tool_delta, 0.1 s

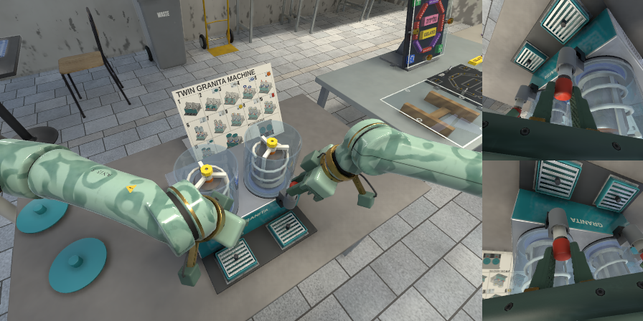R 128 444 309, -42 88 24, -50 0 -87, 23. L -26 442 220, 24 88 41, -87 0 50, 23. Base. Head 0 49. Camera 656, 0 75 66, 100 0 0

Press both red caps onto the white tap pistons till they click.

R501499502500500500477 L502500503500500500490 B500500500 E500500
